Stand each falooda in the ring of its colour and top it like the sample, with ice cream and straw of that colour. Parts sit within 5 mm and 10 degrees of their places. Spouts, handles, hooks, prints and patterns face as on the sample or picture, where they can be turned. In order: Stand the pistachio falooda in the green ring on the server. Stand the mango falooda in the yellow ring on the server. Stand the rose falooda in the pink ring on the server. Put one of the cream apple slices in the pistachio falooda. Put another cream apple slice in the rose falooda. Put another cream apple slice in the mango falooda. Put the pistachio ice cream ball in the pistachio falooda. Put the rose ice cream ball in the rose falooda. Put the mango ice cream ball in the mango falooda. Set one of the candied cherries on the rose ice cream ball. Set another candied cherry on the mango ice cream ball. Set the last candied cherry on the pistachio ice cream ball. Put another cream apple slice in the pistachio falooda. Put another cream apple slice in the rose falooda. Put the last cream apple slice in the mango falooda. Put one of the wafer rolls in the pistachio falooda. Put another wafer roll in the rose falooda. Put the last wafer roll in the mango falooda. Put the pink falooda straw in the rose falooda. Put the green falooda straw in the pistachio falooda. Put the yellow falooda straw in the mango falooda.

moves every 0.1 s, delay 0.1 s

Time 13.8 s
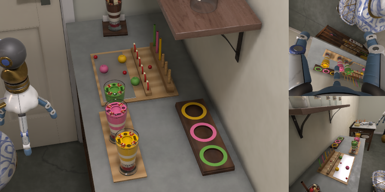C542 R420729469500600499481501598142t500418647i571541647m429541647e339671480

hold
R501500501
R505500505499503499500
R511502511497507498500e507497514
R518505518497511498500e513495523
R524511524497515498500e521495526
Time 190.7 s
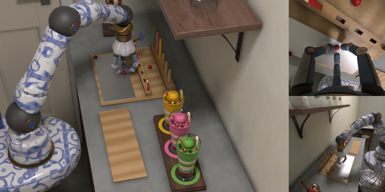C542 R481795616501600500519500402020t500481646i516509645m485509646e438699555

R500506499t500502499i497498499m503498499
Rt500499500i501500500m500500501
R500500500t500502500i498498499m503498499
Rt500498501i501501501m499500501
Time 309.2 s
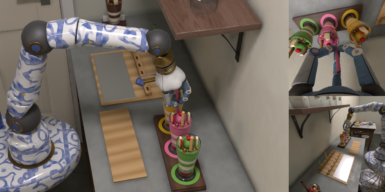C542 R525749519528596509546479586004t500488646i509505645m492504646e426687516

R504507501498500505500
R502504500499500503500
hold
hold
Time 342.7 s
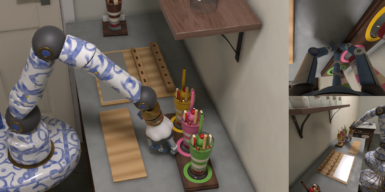C542 R520798513533594504593467517017t500486647i516509648m486509648e434690514

Ri499502500m498502501
Ri498501500
Rm499502501
Ri497501500
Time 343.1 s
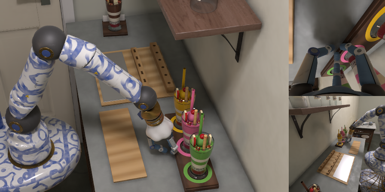C542 R520798513533594504593467517016t500486647i515509647m485508647e434690514

Rm500501501
Rm500501500
Ri498501499
Rm500501500
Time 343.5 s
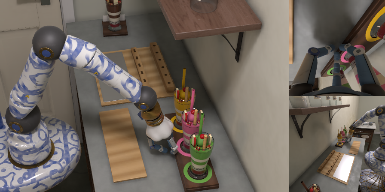C542 R520798513533594504593467517015t500486647i513508647m486508647e434690514

Ri498500499m501501500
hold
Ri500499500
Rm501501500
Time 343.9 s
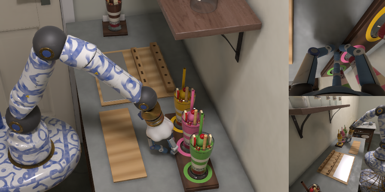C542 R521798513533594504593467517014t500486647i512508646m486508647e434690514

Ri501499500
R501500501
R503500501m501500500
R506500502m502501500
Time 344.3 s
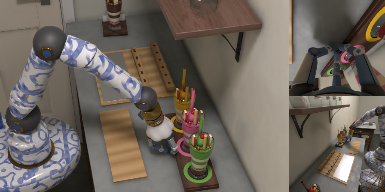C542 R521798513533594504593467517013t500486647i512507646m486507647e434690514

R508501503
R511501504
R513501505i500505502
R515502505i501506503m503509502
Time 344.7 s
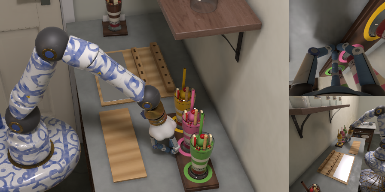C542 R523797514533594504593467517011t500486647i512500644m486499645e436691514

R516502505i501510503m503512502
R516502505i501511503m502513502
R516502506i501513503m502515502
R515502505i503511503m502516502
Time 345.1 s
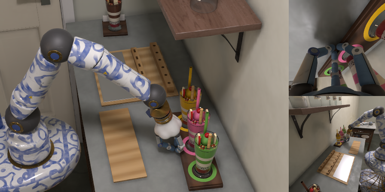C542 R528797516532594504593467517011t500486646i512501645m486500645e439693514

R516502505i503512503m502516502
R515502505i502512503m501514502
R515501505i502513503m501515502
R515501505m502515502
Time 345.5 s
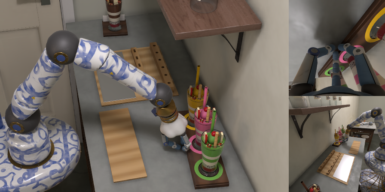C542 R532798517532595504593467517012t500486646i512505646m487504646e443695515

R515501505i502512503m502515502
R514501504
R512501503m501513502
R509501503i501508502
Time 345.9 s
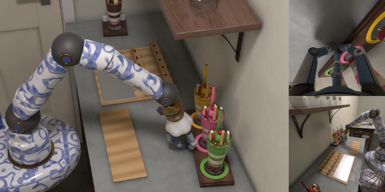C542 R537798519532595504593467517014t500486646i513509647m488508646e446697515

R507501502i501507502
R507501502
hold
Ri501507502
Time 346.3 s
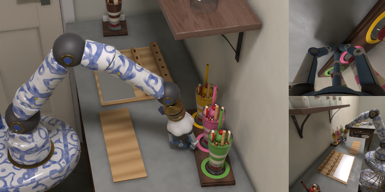C542 R537798519532595504593467517013t500486647i513509647m488507646e447697516

hold
hold
R501501500i502506501m501513502
R498500500
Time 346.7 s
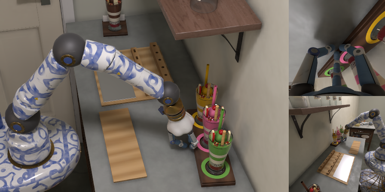C542 R537798519533594504593467517013t500486647i512509647m488507647e447697516

R496500500
R496499500i501502500m500510501
R497499500i500496500
Ri499494499m499505500
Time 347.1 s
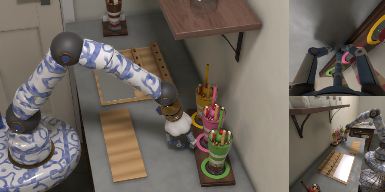C542 R535798519533594504593467517019t500486647i514514648m489515648e445696516

Rm499502500
Ri499497499m499500500
R499499499m499499500
R492496499m499498500
